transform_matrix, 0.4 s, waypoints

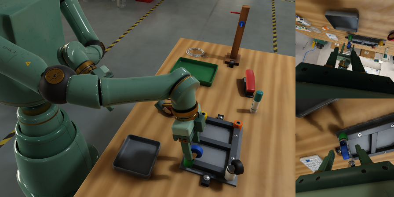R 692 -222 87, 26 -6 -96, 22 98 0, 60. L 441 -158 154, 77 -37 -51, 41 91 -5, 35. Camera 664 -706 638, -17 77 -62, 98 22 1
right matrix: -0.942 0.218 0.256 0.692 0.211 0.976 -0.055 -0.222 -0.262 0.002 -0.965 0.087; gripper: 0.060
left matrix: -0.486 0.408 0.773 0.441 0.172 0.912 -0.373 -0.158 -0.857 -0.049 -0.514 0.154; gripper: 0.035

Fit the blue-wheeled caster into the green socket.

right matrix: -0.942 0.218 0.254 0.680 0.211 0.976 -0.055 -0.220 -0.260 0.002 -0.966 0.152
left matrix: -0.485 0.407 0.774 0.441 0.171 0.912 -0.372 -0.158 -0.858 -0.049 -0.512 0.154
